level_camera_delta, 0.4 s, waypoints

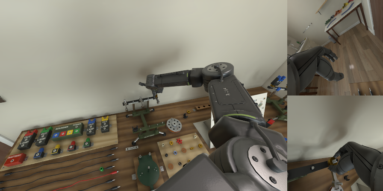R 86 521 563, 0 100 0, 51 0 86, 12, tips 11 22 104, 13 56 105, 6 38 52, -9 35 47, -18 35 43. L -800 432 -71, 0 100 -1, 82 0 57, 44, tips 12 -11 105, 20 -67 105, 6 -68 105, -8 -34 55, -18 -33 50. Base. Head -30 43. Camera 1541, 0 68 73, 100 0 0

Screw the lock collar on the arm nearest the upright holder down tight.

R499499500500477500504t500497500i500503500m500500500r500500500l500500500 L500500500500500500501t500500500i500500500m500500500r500500500l500500500 B500500500 E500500
